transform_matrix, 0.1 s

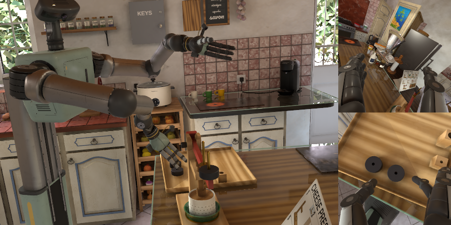R 463 134 82, 37 33 -87, 70 -71 4, 79, tips 0 -49 145, 23 98 133, 0 48 147, -23 101 131. L 694 149 564, 85 -51 -7, -44 -79 44, 126, tips 0 76 145, 23 -74 147, 0 -74 147, -23 -74 147. Base. Camera 846 -1233 675, -26 93 -26, 97 25 -7
right matrix: 0.604 0.704 0.373 0.463 0.626 -0.709 0.325 0.134 0.494 0.037 -0.869 0.082; gripper: 0.079; thumb: 0.000 -0.049 0.145; index: 0.023 0.098 0.133; middle: 0.000 0.048 0.147; ring: -0.023 0.101 0.131
left matrix: 0.279 -0.437 0.855 0.694 0.344 -0.785 -0.514 0.149 0.896 0.438 -0.069 0.564; gripper: 0.126; thumb: 0.000 0.076 0.145; index: 0.023 -0.074 0.147; middle: 0.000 -0.074 0.147; ring: -0.023 -0.074 0.147
base: 0.000 0.000 0.000

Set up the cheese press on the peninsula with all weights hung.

right matrix: 0.604 0.705 0.373 0.466 0.626 -0.709 0.325 0.135 0.494 0.038 -0.869 0.077; gripper: 0.078; thumb: 0.000 -0.048 0.145; index: 0.023 0.100 0.131; middle: 0.000 0.047 0.147; ring: -0.023 0.103 0.129
left matrix: 0.279 -0.438 0.855 0.694 0.343 -0.786 -0.514 0.149 0.897 0.437 -0.069 0.564
